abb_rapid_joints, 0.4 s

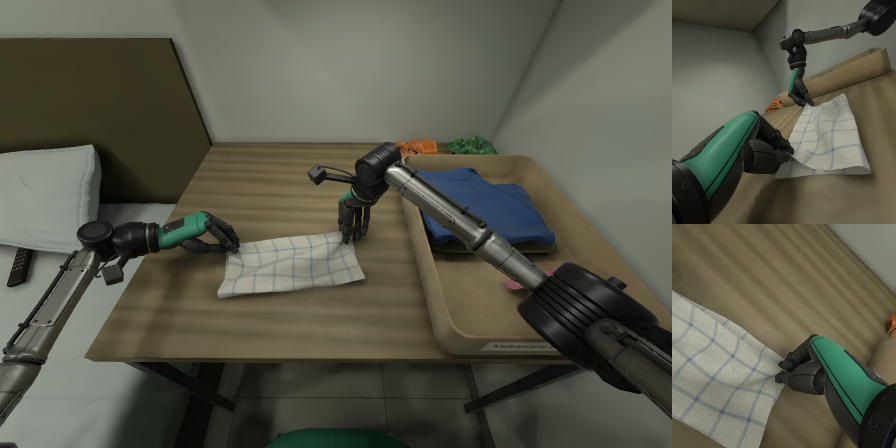R joints 58 18 -53 82 45 -85 39, 540 -24 801, -39 7 -92, 91 18 -37, 0, tips 16 46 125, 22 54 127, 7 50 127, -13 47 121, -28 49 110. L joints 17 36 -1 84 107 -72 -68, 501 231 810, 10 -60 -80, -48 67 -57, 0, tips 11 -46 123, 21 -49 125, 4 -53 128, -13 -47 122, -28 -49 109. Torso joints 225. Base. Head 0 39. Camera 149 0 1274, 68 0 -74, 0 -100 0
T_ROB_R: MoveAbsJ [58.2,18.3,-53.2,81.5,45.2,-85.2,38.6], vmax, fine, tool0;
T_ROB_R: g_MoveTo 0.0;
T_ROB_R: Set_thumb [16.3,46.4,124.7];
T_ROB_R: Set_index [22.2,54.1,126.8];
T_ROB_R: Set_middle [7.0,50.4,126.9];
T_ROB_R: Set_ring [-13.0,47.3,121.4];
T_ROB_R: Set_little [-27.6,49.4,109.5];
T_ROB_L: MoveAbsJ [17.3,35.8,-1.3,83.6,106.6,-72.1,-68.0], vmax, fine, tool0;
T_ROB_L: g_MoveTo 0.0;
T_ROB_L: Set_thumb [11.5,-46.4,122.7];
T_ROB_L: Set_index [21.2,-48.6,125.1];
T_ROB_L: Set_middle [3.6,-52.7,128.5];
T_ROB_L: Set_ring [-12.5,-47.3,121.8];
T_ROB_L: Set_little [-27.8,-49.4,109.2];
Set_torso [224.6];
Set_base [0.0,0.0,0.0];
Set_head [0.0,39.0];

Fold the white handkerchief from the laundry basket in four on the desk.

T_ROB_R: MoveAbsJ [59.2,17.1,-53.5,78.7,45.0,-84.7,37.3], vmax, fine, tool0;
T_ROB_R: Set_thumb [15.2,41.4,124.5];
T_ROB_R: Set_index [21.0,52.9,125.9];
T_ROB_R: Set_middle [3.9,53.1,125.4];
T_ROB_R: Set_ring [-13.0,53.5,121.3];
T_ROB_R: Set_little [-27.5,55.1,109.5];
T_ROB_L: MoveAbsJ [18.1,35.7,-1.5,82.5,106.5,-72.4,-68.3], vmax, fine, tool0;
T_ROB_L: Set_thumb [14.8,-38.8,124.7];
T_ROB_L: Set_index [21.2,-54.4,125.7];
T_ROB_L: Set_middle [4.2,-54.7,125.3];
T_ROB_L: Set_ring [-12.5,-54.2,121.8];
T_ROB_L: Set_little [-27.7,-56.3,109.2];
